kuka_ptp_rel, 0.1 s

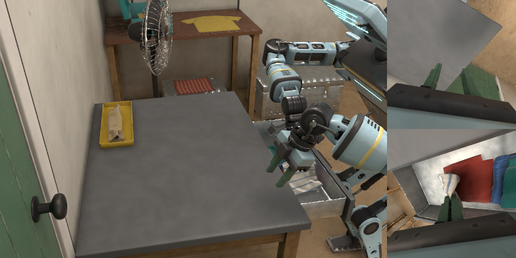R joints 131 15 -105 105 -89 51 -91, 448 72 736, -1 41 -91, 0 -91 -41, 4. L joints 123 52 -68 94 80 -87 -128, 632 305 891, 37 -12 -92, -17 96 -20, 45. Torso joints 252. Base. Camera 982 1066 1554, -13 -84 -53, -99 17 -2

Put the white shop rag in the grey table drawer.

R: PTP_REL {A1 -0.23, A2 2.04, A3 -1.32, A4 1.25, A5 -0.41, A6 -3.07, A7 -0.97}
L: PTP_REL {A1 0.13, A2 -0.02, A3 0.04, A4 -0.01, A5 0.04, A6 -0.11, A7 0.01}
SET_torso({t1 -0.9})
